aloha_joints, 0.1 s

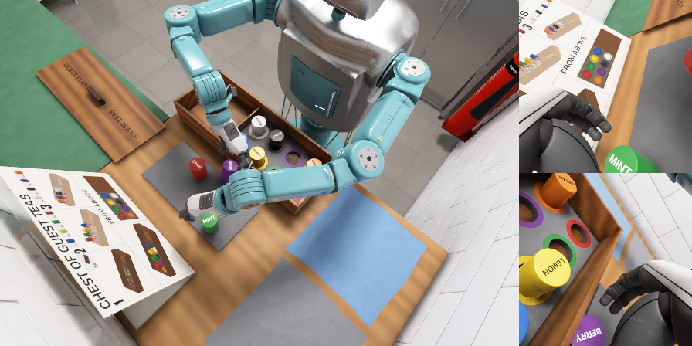R joints 104 25 -82 94 89 -59 -19, 558 8 93, 22 -2 -98, 9 100 0, 64, tips 15 7 124, 21 86 125, 4 87 125. L joints 101 14 -67 50 80 -68 -12, 718 77 101, 0 0 -100, -71 70 0, 65, tips 15 -7 124, 22 -87 125, 4 -87 125. Torso joints 173. Base. Camera 818 319 844, -34 -27 -90, -67 74 3
[1.760, 0.241, -1.172, 0.865, 1.402, -1.182, -0.217, 0.68, 0.015, -0.007, 0.124, 0.022, -0.087, 0.125, 0.004, -0.087, 0.125, 1.819, 0.434, -1.431, 1.648, 1.557, -1.030, -0.337, 0.67, 0.015, 0.007, 0.124, 0.021, 0.086, 0.125, 0.004, 0.087, 0.125, 0.173, 0.000, 0.000, 0.000]

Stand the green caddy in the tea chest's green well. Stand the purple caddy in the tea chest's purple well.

[1.729, 0.240, -1.171, 0.855, 1.392, -1.154, -0.239, 0.61, 0.015, -0.010, 0.124, 0.021, -0.084, 0.125, 0.004, -0.085, 0.125, 1.784, 0.438, -1.442, 1.645, 1.535, -1.008, -0.358, 0.61, 0.015, 0.010, 0.124, 0.021, 0.084, 0.125, 0.004, 0.085, 0.125, 0.173, 0.000, 0.000, 0.000]
